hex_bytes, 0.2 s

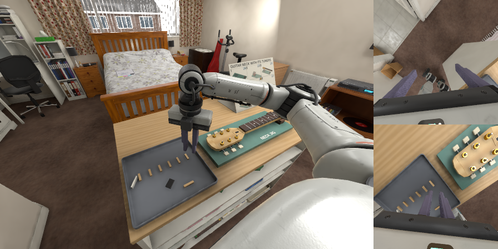R 12 372 328, 1 100 0, 95 -1 -32, 22. L -470 265 51, 0 100 0, 17 0 99, 128. Base. Camera 466, 0 62 78, 100 0 0

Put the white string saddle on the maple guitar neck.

65E6277FB80C80276AD47800800800800800800000800800800
